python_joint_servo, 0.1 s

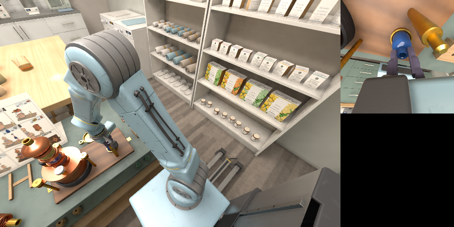R joints -22 25 4 123 -13 38 -12, 429 173 78, -1 0 -100, 50 -87 0, 21. Torso joints 418. Base. Camera 0 134 643, 51 -43 -75, -65 -76 0
arm.servo_j([-0.385, 0.429, 0.066, 2.149, -0.223, 0.664, -0.204])
arm.gripper.move(0.021)
torso.move(0.418)
base.move(0.000, 0.000, 0.000)

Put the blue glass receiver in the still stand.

arm.servo_j([-0.387, 0.441, 0.064, 2.154, -0.220, 0.645, -0.196])
arm.gripper.move(0.000)
